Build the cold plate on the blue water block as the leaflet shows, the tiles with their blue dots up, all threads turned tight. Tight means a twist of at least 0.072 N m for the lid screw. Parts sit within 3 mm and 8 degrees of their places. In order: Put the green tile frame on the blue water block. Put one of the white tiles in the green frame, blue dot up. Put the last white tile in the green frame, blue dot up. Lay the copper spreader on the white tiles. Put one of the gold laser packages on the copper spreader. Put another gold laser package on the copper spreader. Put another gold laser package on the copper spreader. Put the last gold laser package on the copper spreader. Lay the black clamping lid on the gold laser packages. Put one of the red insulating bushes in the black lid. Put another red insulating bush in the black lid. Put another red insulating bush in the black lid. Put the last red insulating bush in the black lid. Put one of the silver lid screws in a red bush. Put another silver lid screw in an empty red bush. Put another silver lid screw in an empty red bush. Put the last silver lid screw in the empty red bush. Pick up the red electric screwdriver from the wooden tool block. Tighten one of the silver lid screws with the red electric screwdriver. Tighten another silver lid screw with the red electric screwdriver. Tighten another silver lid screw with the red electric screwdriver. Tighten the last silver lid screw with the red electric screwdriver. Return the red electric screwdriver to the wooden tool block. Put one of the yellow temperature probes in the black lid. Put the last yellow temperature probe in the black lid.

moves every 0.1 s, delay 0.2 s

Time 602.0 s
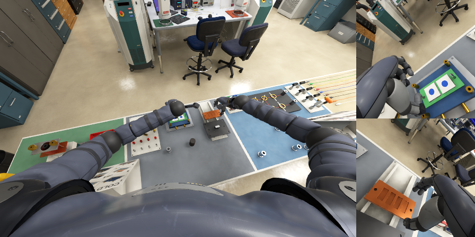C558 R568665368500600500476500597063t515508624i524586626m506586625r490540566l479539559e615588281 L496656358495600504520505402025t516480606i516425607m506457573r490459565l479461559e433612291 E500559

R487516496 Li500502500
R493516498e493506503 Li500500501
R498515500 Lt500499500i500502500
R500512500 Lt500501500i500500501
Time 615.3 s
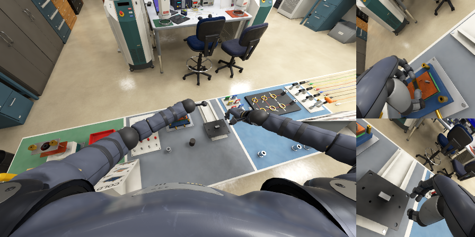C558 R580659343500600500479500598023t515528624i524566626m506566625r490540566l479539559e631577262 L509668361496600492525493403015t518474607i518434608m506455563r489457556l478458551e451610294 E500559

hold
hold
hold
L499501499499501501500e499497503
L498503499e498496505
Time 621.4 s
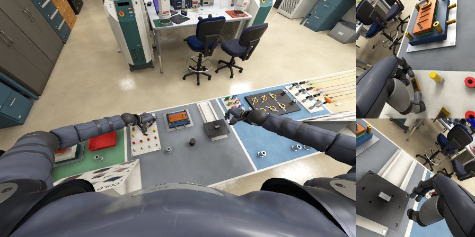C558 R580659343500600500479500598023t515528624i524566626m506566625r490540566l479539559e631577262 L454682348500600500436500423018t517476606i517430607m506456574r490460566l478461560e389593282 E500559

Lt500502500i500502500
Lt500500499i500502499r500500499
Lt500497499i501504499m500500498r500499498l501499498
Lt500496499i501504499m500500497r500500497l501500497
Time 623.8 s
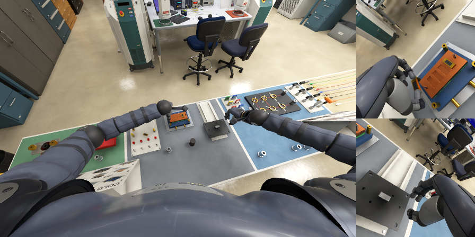C558 R580659343500600500479500598023t515528624i524566626m506566625r490540566l479539559e631577262 L491662357497600493505493400015t517474607i517434608m507455563r490458556l478458551e423605295 E500559

L525507506500489501500
L518511504500492501500
L511513503500494501500
L506514501500496500500
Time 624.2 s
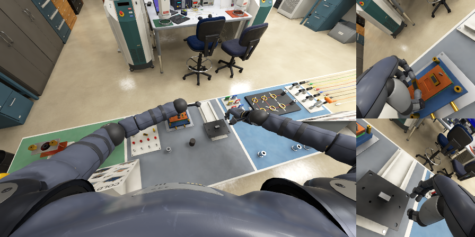C558 R580659343500600500479500598023t515528624i524566626m506566625r490540566l479539559e631577262 L502665360497600492522493403015t517474607i517434608m507455563r490458556l478458551e439607297 E500559

L502512500
L500509500
hold
hold
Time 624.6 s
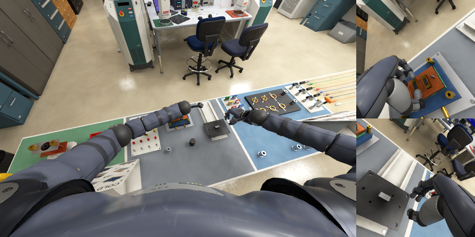C558 R580659343500600500479500598023t515528624i524566626m506566625r490540566l479539559e631577262 L504670360497600492525493404015t517474607i517434608m507455563r490458556l478458551e443608296 E500559

hold
L500502499500501501500
L500504499499501501500
L500504499
L500503500
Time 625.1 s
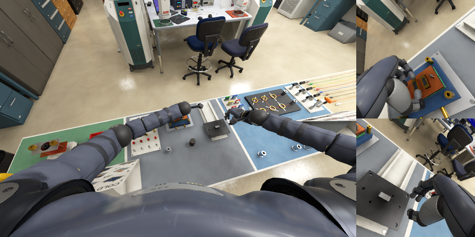C558 R580659343500600500479500598023t515528624i524566626m506566625r490540566l479539559e631577262 L504671360496600492524493403015t517474607i517434608m507455563r490458556l478458551e444608296 E500559

L501502501
L501501502
L500500501502500499500
L500501500505500498500
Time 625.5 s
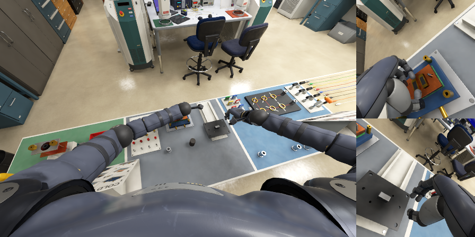C558 R580659343500600500479500598023t515528624i524566626m506566625r490540566l479539559e631577262 L504672360496599491524492403015t517474607i517434608m507455563r490458556l478458551e445608296 E500559

L499502499506500497500e490503497
L499502498505500497500
L499502499503500498500
hold
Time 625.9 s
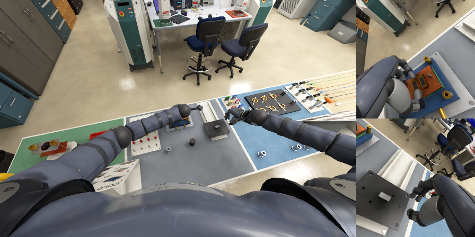C558 R580659343500600500479500598023t515528624i524566626m506566625r490540566l479539559e631577262 L504672360499600498524498403015t517474607i517434608m507455563r490458556l478458551e442609295 E500559

hold
L500501499t500493497i501507497r500499500
L500500499t500498499i500503499r500499500
L500499500t500501500i500499500r500501500
L500498500t500503500i500498500r500501500
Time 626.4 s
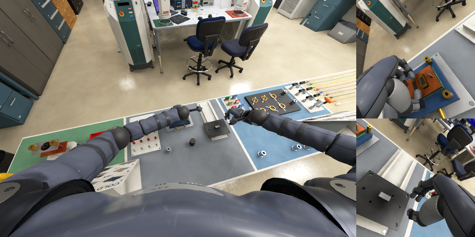C558 R580659343500600500479500598023t515528624i524566626m506566625r490540566l479539559e631577262 L504672360500600499524499403015t517474607i517434608m507455563r490457556l478458551e441609295 E500559

L500493500t499504500i499496500
L499487499500501500500t499506500i499493500m500501503r500501502l500501501
L493483497500505500500t499503500m500501507r500501506l501503503
L487481494500510500500t500502499m500502507l500501504
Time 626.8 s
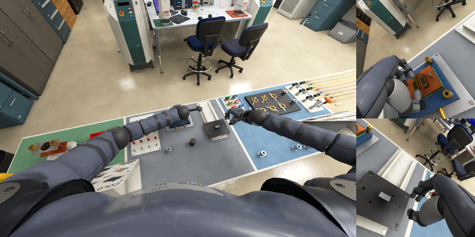C558 R580659343500600500479500598023t515528624i524566626m506566625r490540566l479539559e631577262 L504670360500600499524499403020t517477607i517431608m507455563r490458556l478458551e440609295 E500559

L482486491500514500500t500500499m500501507l500501503
L480494489500517499500m500500505r500500502l500499504
L479499489500518500500m500499504r500500502l501501504e461492495
L480499489500518500500r500500502l501501504
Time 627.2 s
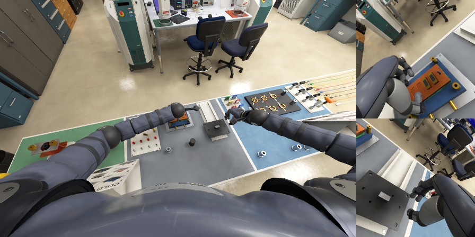C558 R580659343500600500479500598023t515528624i524566626m506566625r490540566l479539559e631577262 L498664357500600499507499400023t516480606i516426608m507457571r490459562l478460555e426607294 E500559

L482499490500518500500r500500502
L482500490499518500500r500500502
L482500490499519499500r500500502
L482500490500519499500
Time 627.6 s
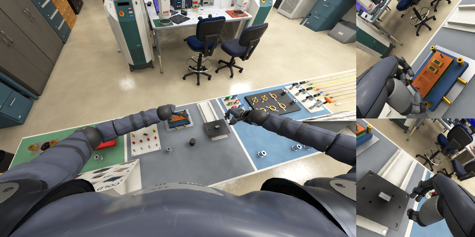C558 R580659343500600500479500598023t515528624i524566626m506566625r490540566l479539559e631577262 L490663352500600500480500402024t516480606i516426608m507456574r490459564l479461559e411603291 E500559

L483500490500518500500
L483500491500518500500
L484500492500518499500e478480499
L484500491499518500500
